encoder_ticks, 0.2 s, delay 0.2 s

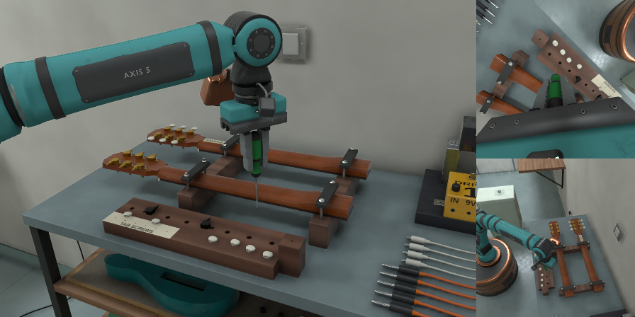R joints 46 20 63 0 96 -96, 607 -574 206, 0 -1 -100, -76 64 -1, 20. Base. Camera -72 -845 555, 83 37 -42, 39 -92 -4
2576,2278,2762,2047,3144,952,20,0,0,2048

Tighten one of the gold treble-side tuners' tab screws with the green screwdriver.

2519,2240,2809,2051,3138,796,0,0,0,2048
